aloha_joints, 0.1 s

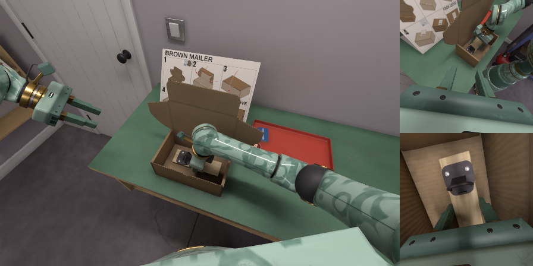R joints 37 16 -62 86 60 -97 24, 442 -58 23, 21 8 -98, 87 -47 14, 57. L joints 51 44 -35 79 136 -107 -34, 504 240 260, 0 -74 -67, -100 0 1, 44. Torso joints 482. Base. Camera 102 -11 634, 62 -10 -78, -15 -99 0
[0.884, 0.773, -0.615, 1.371, 2.377, -1.873, -0.593, 0.40, 0.652, 0.279, -1.074, 1.510, 1.053, -1.699, 0.416, 0.52, 0.482, 0.000, 0.000, 0.000]

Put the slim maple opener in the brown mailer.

[0.884, 0.773, -0.615, 1.370, 2.378, -1.873, -0.594, 0.40, 0.653, 0.278, -1.074, 1.505, 1.052, -1.695, 0.413, 0.65, 0.482, 0.000, 0.000, 0.000]
